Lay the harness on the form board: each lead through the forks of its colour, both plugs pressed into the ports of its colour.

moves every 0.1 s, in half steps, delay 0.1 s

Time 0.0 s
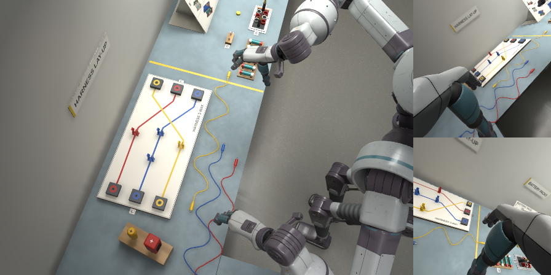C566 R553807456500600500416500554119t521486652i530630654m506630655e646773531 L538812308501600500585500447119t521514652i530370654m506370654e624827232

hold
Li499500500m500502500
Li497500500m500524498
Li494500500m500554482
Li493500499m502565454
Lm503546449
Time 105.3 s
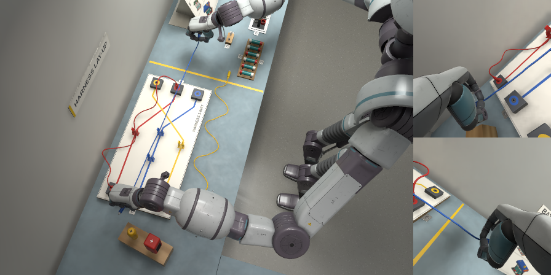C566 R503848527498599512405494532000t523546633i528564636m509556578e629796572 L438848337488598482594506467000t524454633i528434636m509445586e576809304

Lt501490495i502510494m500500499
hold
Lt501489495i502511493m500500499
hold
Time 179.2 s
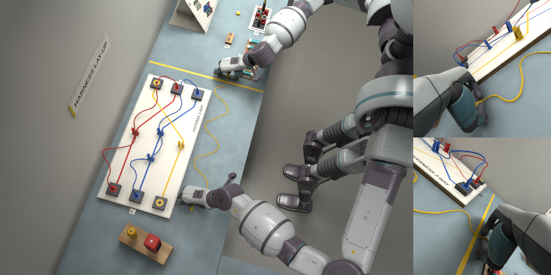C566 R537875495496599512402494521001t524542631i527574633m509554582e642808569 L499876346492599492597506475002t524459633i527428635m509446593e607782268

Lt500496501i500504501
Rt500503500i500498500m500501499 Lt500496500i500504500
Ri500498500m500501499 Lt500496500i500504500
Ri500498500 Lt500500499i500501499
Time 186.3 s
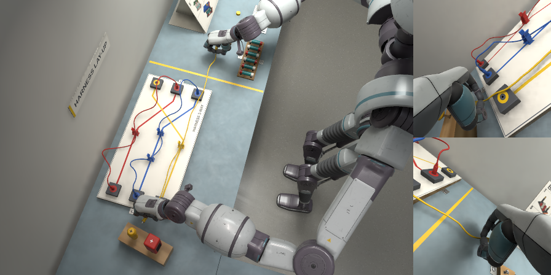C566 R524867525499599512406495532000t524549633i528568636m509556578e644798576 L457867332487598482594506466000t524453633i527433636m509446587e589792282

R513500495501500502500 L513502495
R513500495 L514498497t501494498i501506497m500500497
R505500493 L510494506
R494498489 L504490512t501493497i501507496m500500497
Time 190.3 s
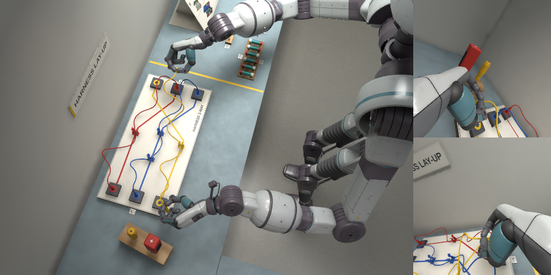C566 R479828469472566431411510545000t523549633i527568636m509556578e617815551 L473846335420542543547498588000t523453633i528433636m509446588e640849323

R458512519479504507500t502511494i502488493 L510526468528474510500
R456510523477504507500t503513493i503486492 L509522469527476509500t501496498i501505497
R457524538479504507500t502510495i502490494 L507518474519482506500e503518559
R460544554479504507500i502489494 L505512484513488504500t501495498i501506497m500500499e504510529
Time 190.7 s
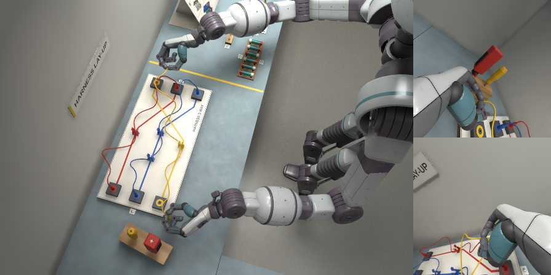C566 R470830473469554422412514545000t523549633i527568636m509556578e616817548 L475850328411529536532483593000t523453633i528433636m509446588e643855340

R465556572479506507500t503512494i503487493 L503506492i501506496e502504512
R466564583476506506500t503514492i503486491 L501500497503496501500t501494497i501507496m500500497e499502507
R467568589478504505500t503516491i502484490 Lt501493497m500500497
R469566584480504506500t503518490i500483489 Li501508496m500500496
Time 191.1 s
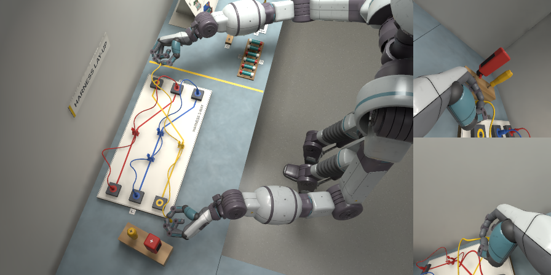C566 R463840487465540415412518545000t523549633i530567636m509556578e617818548 L476851327409526533528480594000t523453633i528433636m509446586e644856344

R478542554487504505500t504519489i502482488 Lt502492496i502508495m500500497
Rt505519489 Li502509495m500499497
Ri503481487
Rt505516492i502484490 Lt502491496m500499497
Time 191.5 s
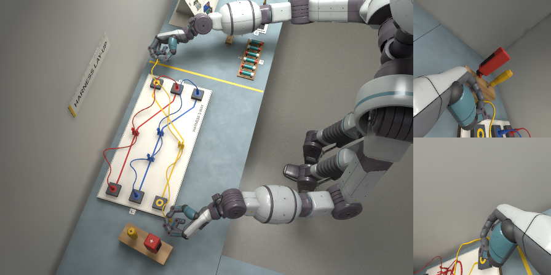C566 R459847496462532413413519545000t521549633i528567636m509556578e616819546 L476851327409526533528480594000t524453633i528434636m509445581e644856344

Rt504512494i501488492m500501499
Rt504509496i501491494
L498500501
Ri502490494 L498498501
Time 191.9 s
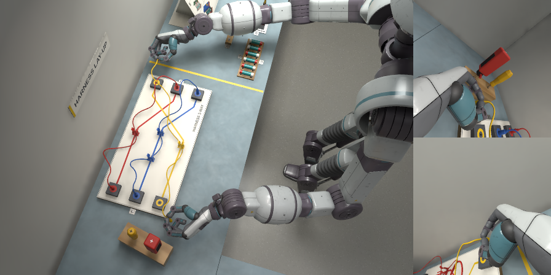C566 R459847496462532413413519545000t521549633i527568637m509557577e616819546 L476851327409526533528480594000t524453633i528434636m509444579e644856344

hold
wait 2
Rm500499501
R497506508498500501500
R491518522494502501500
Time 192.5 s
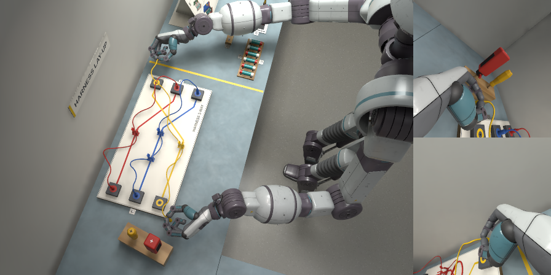C566 R459847496462532413413519545000t522549633i527568637m509556578e616819546 L475851327409526533528480594000t524453633i528434636m509444579e643857345

R490522525494502501500
R494514514
hold
hold
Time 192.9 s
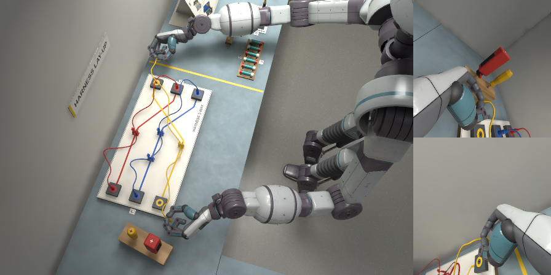C566 R458850500461529413413520545000t522549633i527568637m509556578e616821544 L475851327409526533528480594000t524453633i528434636m509444579e643857345

hold
hold
hold
R498502488500498500500 L492502511
R496504471500496500500 L484502522e487500497
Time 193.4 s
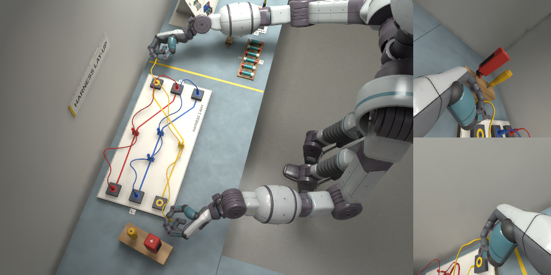C566 R458850500461530413413520545000t522549633i527568637m509556578e616821544 L475851327409526533528480594000t524453633i528434636m509444579e643857345

R494506449499492498500 L476504537498500501500e479498495
R492508437499490498500 L472506546e476500506
R490508429499490498500 L467506553e471500508
R491512430500490500500 L465504554e469500509
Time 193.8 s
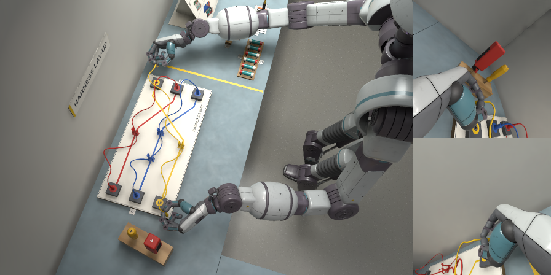C566 R457851491466529411411520541000t522549633i527568637m509556578e613821540 L471852333409526533528481594000t524453633i528434636m509444579e640857345

R493510429500490500500 L467504553498502501500e468502517
R494510431500492500500 L469506550e470502516
R495514446499494498500 L475510538e475498499
R494516463500496500500 L480514526e480496497
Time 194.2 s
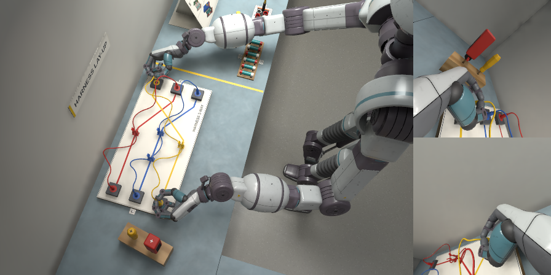C566 R455853477472529409409521535000t522549633i527568637m509556578e608823533 L464853344409526533529481594000t524453633i528434636m509444579e633857348

R496514479 L487512514e489498501
R499512489500498500500 L495512507e496500505
R501510497 L498508501
L500502500
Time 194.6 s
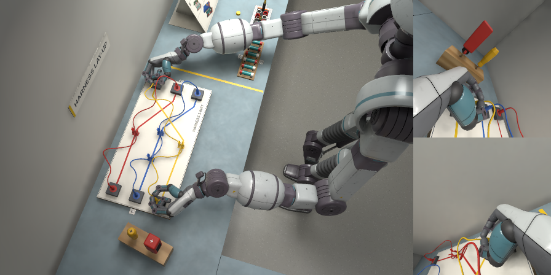C566 R455856471474529408408521533000t522549633i527568637m509556578e606824529 L461856348409526533529481594000t524453633i528434636m509444579e630856348

hold
hold
hold
hold
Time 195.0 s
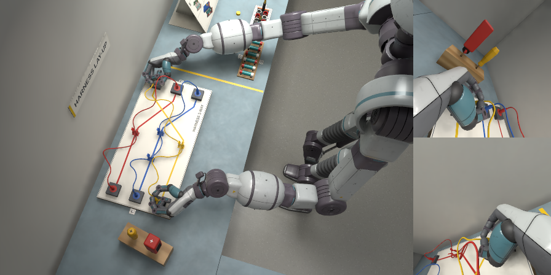C566 R455857471474529408408521532000t522549633i527568637m509556578e606824529 L461856348409526533529481594000t524453633i528434636m509444579e630856348

L502500499
hold
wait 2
R502504504 L500504500
R504506507 L499508498
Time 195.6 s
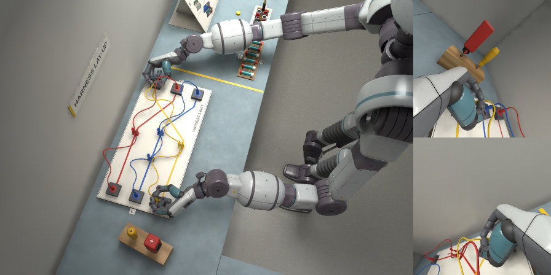C566 R455857471474529408408521532000t522549633i527568637m509556578e606824529 L461856348409526533529481594000t524453633i528434636m509444579e631856348

R505508509t503511495i502489494 L501510497
R503508510t504513493i503488492 L504508498
R503506510t504514492i503486491 L506508499
R506506511t504516491i503484490 L506506499
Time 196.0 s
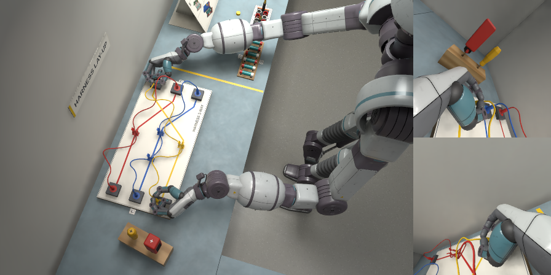C566 R456858473474529408408521532000t523549633i530567636m509556578e607824529 L462858347409526533529481594000t524453633i528434636m509444579e631857349

R504504512t503518490i501483489 L505506497t502490495i502511494m500500499
R501504511t505520488i504481487 L505506497t502488494i502512492
R502508512 L507506496t502486493i502514491
R503508514 L507506496t501484492i500515490
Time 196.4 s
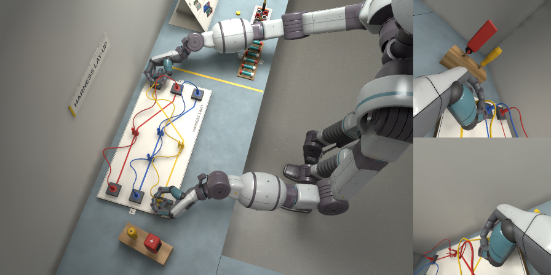C566 R456857474474529408408521532000t522549634i527568636m509556578e607824529 L463858347409526534529481594000t525453633i530434636m509444578e632857349

R503506519 L510504497t502482490i502517488
R503502523 L513500495t503480489i504519487
R502504526 L514500493
R499506525e503494514 L516502492
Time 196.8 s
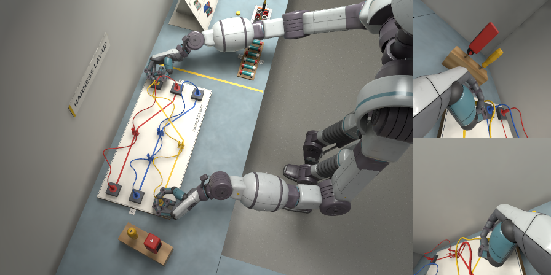C566 R457857476474529408408521532000t523549633i527568637m509556578e608824531 L466857346409525534529481594000t523453633i528434637m509444578e635857348

R499506523e502494512 L513504491i504519486
R499508521 L510504493
L504502495
R499506512
